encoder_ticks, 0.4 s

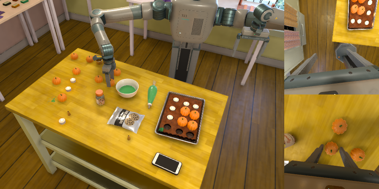R joints 69 76 -79 109 -98 82 -57, 499 -493 27, 0 0 -100, -100 0 0, 70. L joints 115 63 -84 125 116 -106 67, 429 324 323, 0 0 -100, 0 -100 0, 128. Torso joints 779. Base. Camera 1614 -67 1075, -70 -13 -71, -19 98 2
2831,2912,1146,3287,932,2982,1403,70,3359,2765,1090,3473,3372,845,2805,128,779,0,0,2048

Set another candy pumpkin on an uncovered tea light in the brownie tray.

2826,2911,1144,3285,929,2976,1402,52,3359,2765,1090,3473,3372,845,2805,128,779,0,0,2048
